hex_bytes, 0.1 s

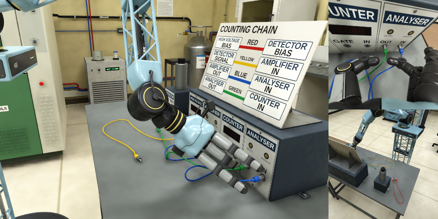R 177 345 564, 79 61 6, 20 -16 -97, 18, tips 0 -22 157, 30 112 166, 0 20 161, -30 114 166. Camera 418, 0 33 94, 100 0 0

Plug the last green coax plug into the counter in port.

7C075674288C80E790E258008008008008207E58008008008008177EA
